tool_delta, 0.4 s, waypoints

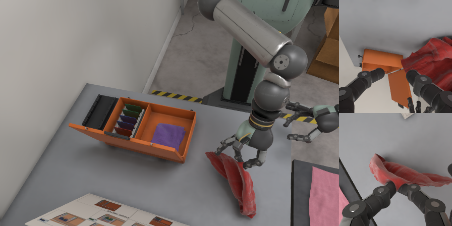R 162 660 255, -16 93 -34, -72 13 68, 0, tips 0 -7 146, 23 77 145, 0 7 148, -23 89 140. L 357 734 396, -77 64 1, -1 1 -100, 29, tips 0 24 145, 23 -103 129, 0 -23 147, -23 -102 129. Base. Camera 896, -7 83 55, 100 9 0

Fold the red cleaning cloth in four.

R496506461504490525500t500514494i500500500m500480491r500500500 L502501502499496500499t500500500i500500500m500500500r500500501 B500499500
